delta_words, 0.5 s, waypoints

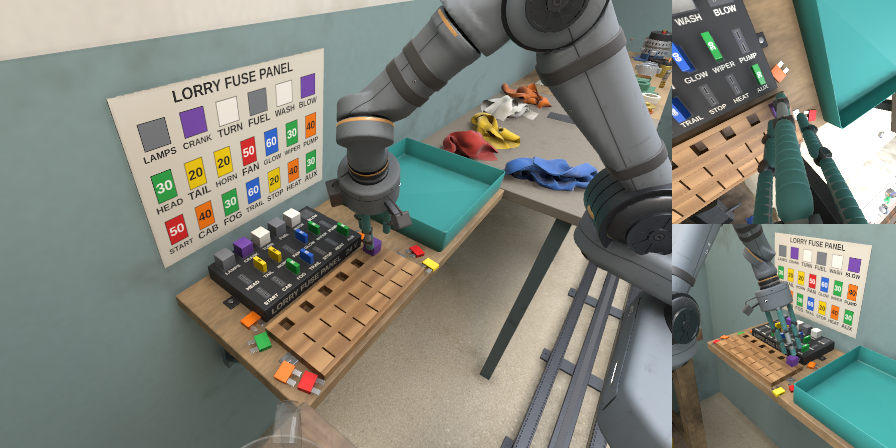R 91 468 588, 15 92 36, 25 -39 89, 42. Base. Camera 542, 2 61 79, 100 -3 0

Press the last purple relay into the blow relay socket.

R right 2 away 2 tipnear 5 cw 28 tipleft 23 B500499500
